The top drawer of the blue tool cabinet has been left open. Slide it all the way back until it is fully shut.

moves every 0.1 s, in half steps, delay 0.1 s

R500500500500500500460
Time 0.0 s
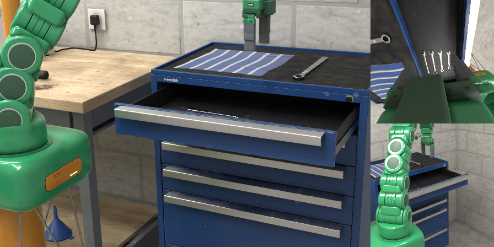C519 R548590660500600500454500411094e484505648

R490504488503500499460
R476512468506500496460
R459520447512500495460
R449526431515500492460
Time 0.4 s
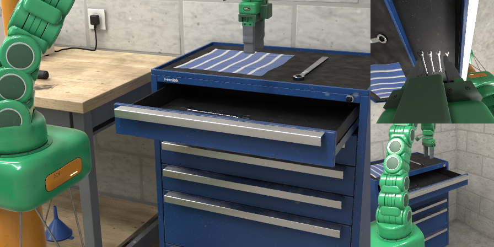C519 R543593653503600505454506411041e479503640

R446538424515500492460
R445540426517500493500
R445544426517502493500
R447544427515502492500
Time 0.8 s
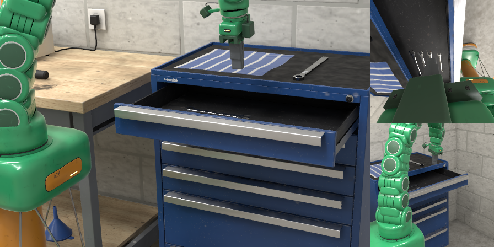C519 R531602637509598518455520413000e467502618

R448550428515500492500
R447556430517500493500
R450556433517500493500
R451560436515500492500
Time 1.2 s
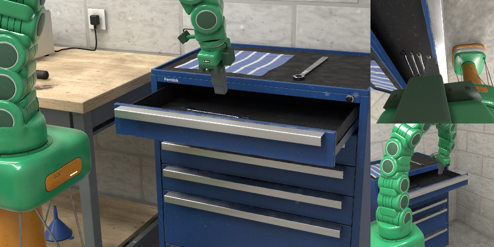C519 R519614622516594531457535417000e456510594

R454570444515500492500
R457578457517500493500
R470574479514500494500
R485562504509500495500
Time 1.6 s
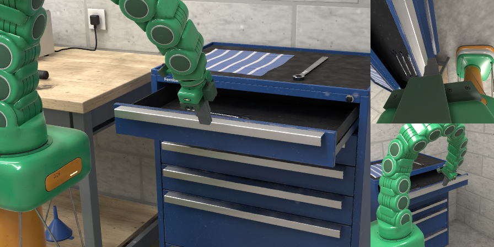C519 R510631614522588542459547422000e449525573

R497540512506502496500
R497516510
R499502502500500500500
hold
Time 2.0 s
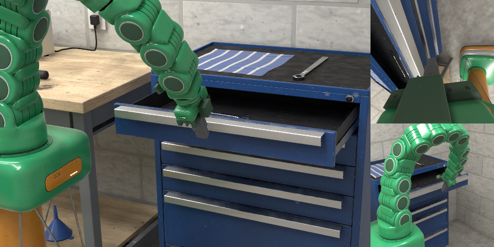C519 R510636615524586544460550423000e450529571

hold
R505498509
R511496523
R516496532
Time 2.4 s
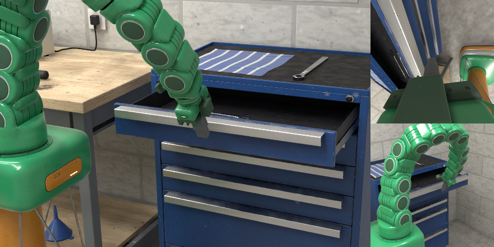C519 R511636617523587544460550423000e451529573

R517498533
R519500538
R522500546
R530500561
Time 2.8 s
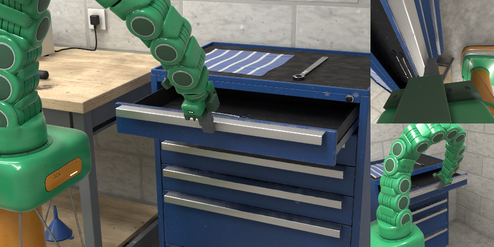C519 R516636626523587544460550423000e457528579

R536500573
R540500582
R545500586
R546500587
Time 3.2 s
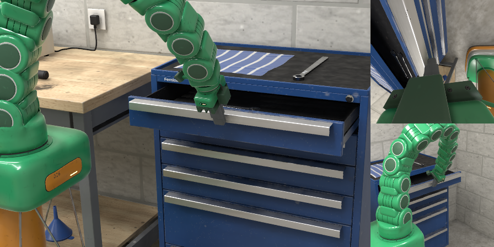C519 R524636643523587544460550423000e468528593

R546500587
R544500584
R541500580
R537500574e535510557
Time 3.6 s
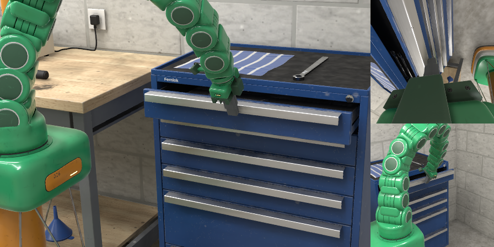C519 R534636661523587544460550423000e478528609

R535498566
R528498556
R524498547
R518498536
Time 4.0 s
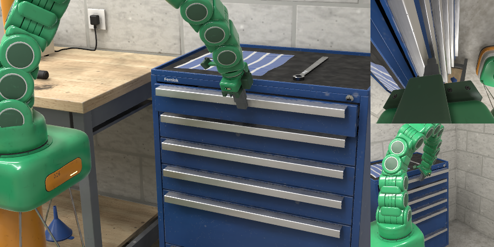C519 R541636674523587544460550423000e484530620

R513500524
R509500513
R505500507
hold
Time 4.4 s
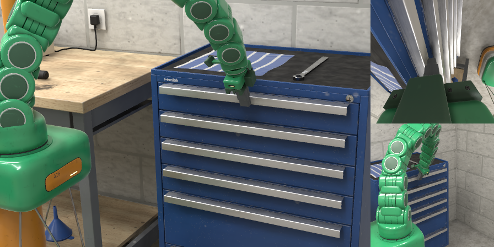C519 R542635677522587544460549423000e485530623

hold
R493496483
R479488456504502497533
R468472433
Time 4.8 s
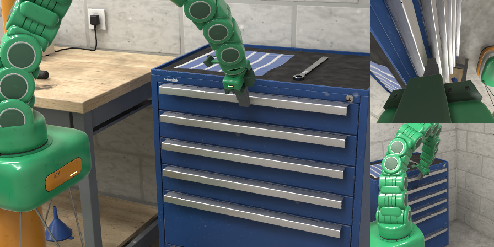C519 R540634672523587544460550423002e483529619

R463456422500500500540
R462440423499500502540
R464430431499500502540
R469426445499500502540
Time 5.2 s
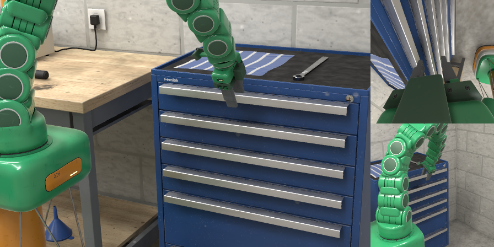C519 R532622657524586544460550423059e470520605

R478430458500500500535
R485452475
R491470487
hold
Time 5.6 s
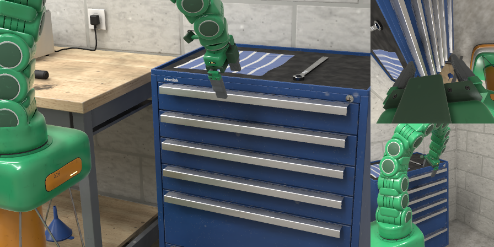C519 R528611650524586544460550424094e462513602

hold
hold
R500498500
hold
hold
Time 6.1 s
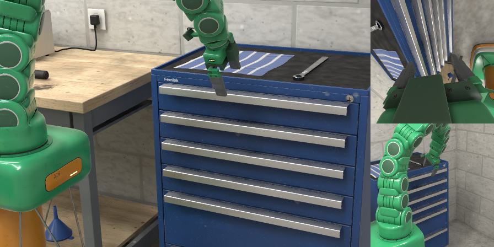C519 R528611650524586544460550423094e461513602

hold
hold
hold
hold
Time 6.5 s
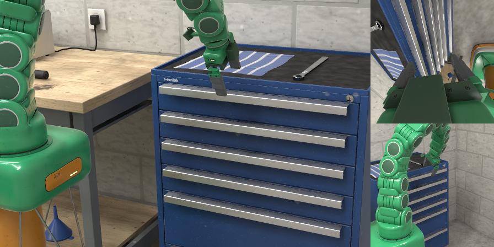C519 R528611650524586544460550423094e461513602

hold
hold
hold
hold
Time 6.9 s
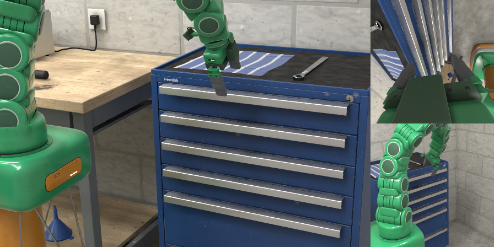C519 R528611650524587544460550423094e461513602

done
